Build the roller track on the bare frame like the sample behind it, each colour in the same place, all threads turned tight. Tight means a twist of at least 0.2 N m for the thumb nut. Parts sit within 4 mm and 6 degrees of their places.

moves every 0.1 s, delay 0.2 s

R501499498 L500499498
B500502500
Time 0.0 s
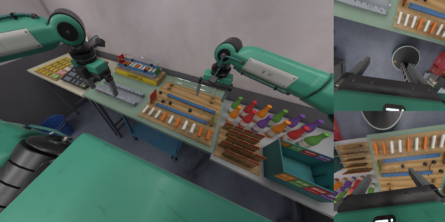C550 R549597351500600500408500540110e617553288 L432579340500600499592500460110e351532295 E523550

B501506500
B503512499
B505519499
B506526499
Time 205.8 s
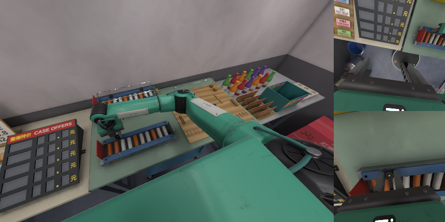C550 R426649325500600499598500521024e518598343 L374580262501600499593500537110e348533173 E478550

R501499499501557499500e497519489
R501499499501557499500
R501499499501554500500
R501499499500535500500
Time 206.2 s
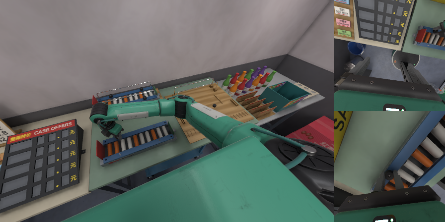C550 R426649325501600500581499442024e517605339 L374580262501600499593500537110e348533173 E478550

R501499499500510500510
R501499499500479500508
R501499500499456500500
R501500500499445500500
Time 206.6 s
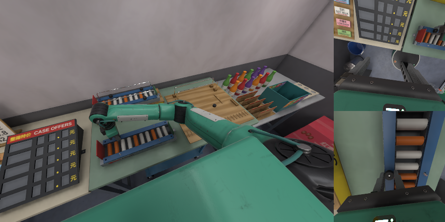C550 R426649325501600500555499417034e517607338 L374580262501600499593500537110e348533173 E478550

R501500500499442500500
R502499500499442501500
R502498500499443501500
R502499499499443501500
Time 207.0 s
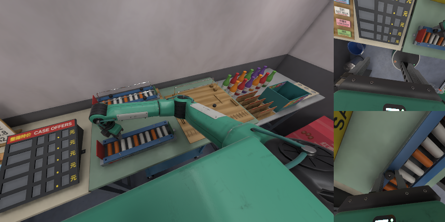C550 R426649325502600500598498481032e517599342 L374580262501600499593500537110e348533173 E478550

R501499499500442500500
R501499499500442500500
R501498499499443500500
R501499500499443500500
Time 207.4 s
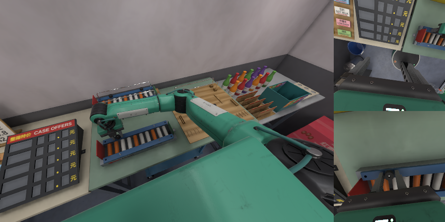C550 R426649325501600500580499560032e517593345 L374580262501600499593500537110e348533173 E478550

R501499500499443501500
R501499500499443501500
R502499499499442500500
R501499499499442500500
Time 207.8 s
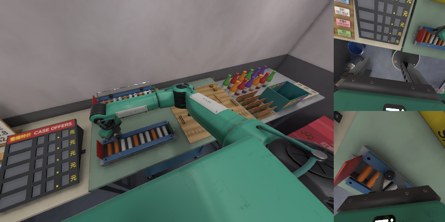C550 R426649325501600500509500600032e516587347 L374580262501600499593500537110e348533173 E478550

R501499499499443500500
R501499500499443500500
R501499500499442501500
R502499500499443501500
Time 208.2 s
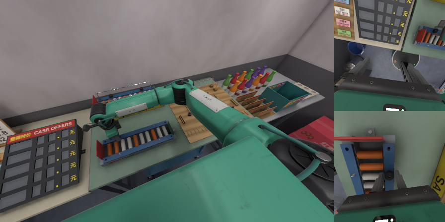C550 R426649325501600500433501574032e515582348 L374580262501600499593500537110e349533173 E478550

R502498499499443500500e498495500
R501498499500442500500
R501500499499442500500
R501500500499443500500
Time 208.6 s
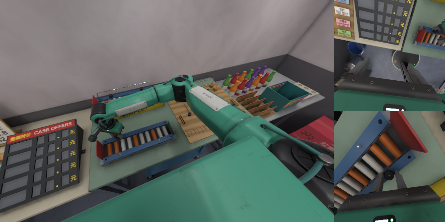C550 R426649325501600500400501499032e515579348 L374580261501600499593500537110e348533173 E478550

R501499500499443500500
R501498500500443501500
R502499499499446501500
R502499499499466500500
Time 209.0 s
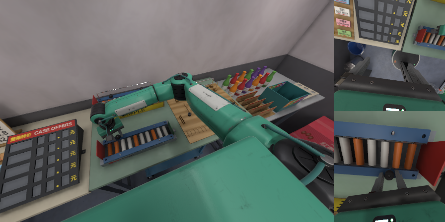C550 R426650325501600500433501426032e514576348 L374581262501600499593500537110e348533173 E478550

R501499500500490500483
R501499500501519500500
R501499500501540500500
R501499500501551500500
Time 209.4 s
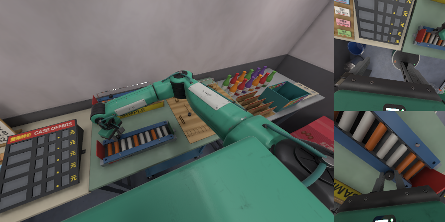C550 R426649325501600499464500407025e514576349 L374581262501600499593500537110e348533173 E478550

R501499500501552500500
R501499500501552499500
R501499500501552499500
R501499500502552499500
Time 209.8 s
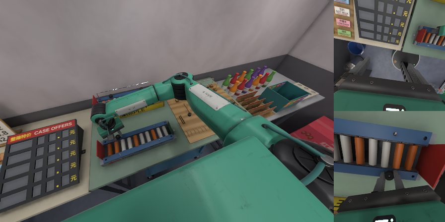C550 R426649325500600499412500453025e515578348 L374581262501600499593500537110e348533173 E478550

R501499500502553499500
R501499500501553499500
R501499500501552499500e500512497
R501499500501552499500
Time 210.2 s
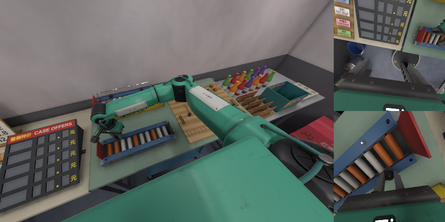C550 R426649325500600500404500527025e515581348 L374581262501600499593500537110e348533173 E478550

R501499500501552499500
R501499500501552500500
R501499500501552500500
R501499500501552500500
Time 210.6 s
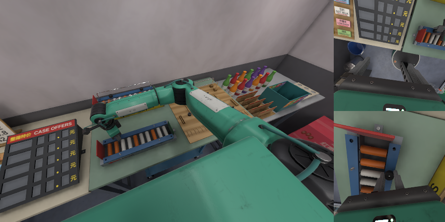C550 R426649325501600500448501586025e516585347 L374580262501600499593500537110e348533173 E478550

R501499500501552500500
R501499499501553500500
R501499499501553500500
R501499499501552499500
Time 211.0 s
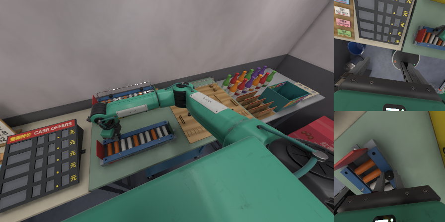C550 R426649325501600499521501598025e517590346 L374580262501600499593500537110e348533173 E478550

R501499499501548499500
R501499499501532500500
hold
hold
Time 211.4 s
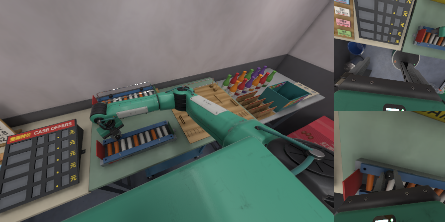C550 R426649325501600499579499561025e517593344 L374580261501600499593500537110e348533173 E478550

hold
R501499499500522500500
R501499499501544500500
R501499499501554500500e499517492
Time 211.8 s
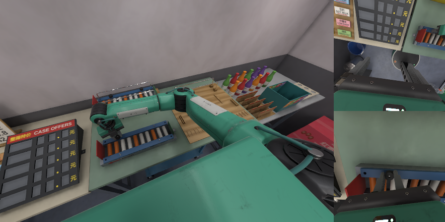C550 R426649325501600500584500555025e517594344 L374580261501600499593500537110e348533173 E478550

R501499499500551500500
R501499499500534500500
hold
R501499499500504500500
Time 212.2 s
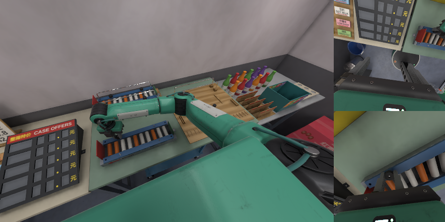C550 R426649325501600500599499488025e518600342 L374580261501600499593500537110e348533173 E478550

hold
R501499499500502500510
R501499499500501500507
hold
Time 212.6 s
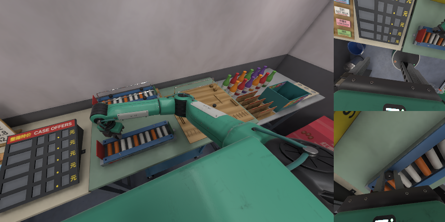C550 R426649325501600500599499483025e518600342 L374580262501600499593500537110e348533173 E478550

hold
R501498500
R501493500
R502486500
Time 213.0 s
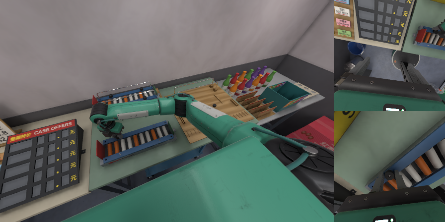C550 R426649325501600500598499482032e518600342 L374580262501600499593500537110e348533173 E478550

R507479501500497500503
R514475505500492500505
R522480509500486500500
R527489511500483500503
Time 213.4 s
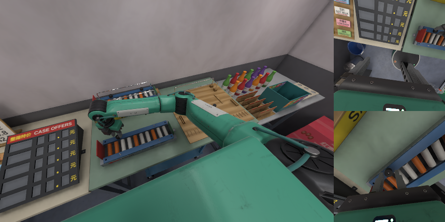C550 R429642326501600500599499487037e520596344 L374580262501600499593499537110e349533173 E478550

R529495512500481499500
R530497512500481499500
R530497512500481500500
R530497511500481500500
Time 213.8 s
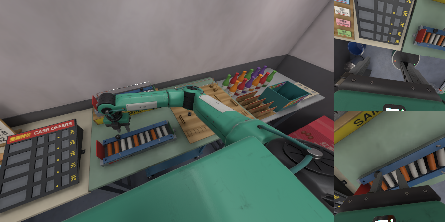C550 R440639331501600500599499514040e530593349 L374580261501600499593500537110e348533173 E478550

R529497511500481500500
R529498512500481500503
R530499513500481500500
R530499512499481499500
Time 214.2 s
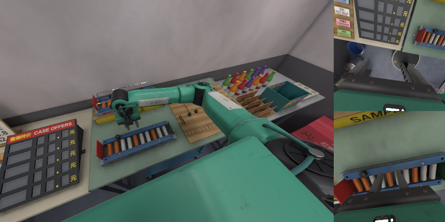C550 R452638336501600501591499541042e543590352 L374580262501600499593499537110e348533173 E478550

R529499511499481499500
R529499512500481500500
R529499512500482500500
R528499511500482500500
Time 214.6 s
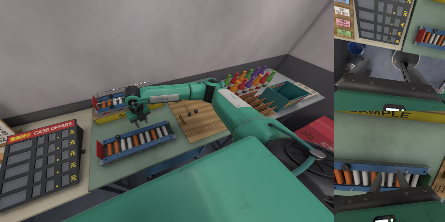C550 R464638341501600501576499564043e555588354 L373580261501600499593499537110e348534172 E478550

R525500510500484500500
R523500509500485500500
R525501510500484500500
R527501511500483500500
